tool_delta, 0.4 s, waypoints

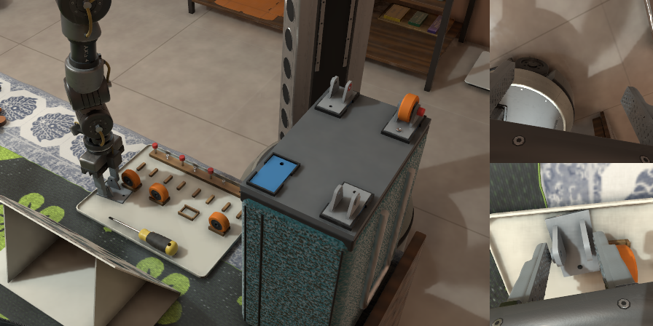R -343 1041 1041, -1 100 0, 42 1 91, 44. L 791 886 1334, -1 100 0, 31 0 -95, 110. Base. Camera 1560, 0 68 73, 100 0 0

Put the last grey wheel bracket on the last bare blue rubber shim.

R500500494500500500456 L500500500 B500500500
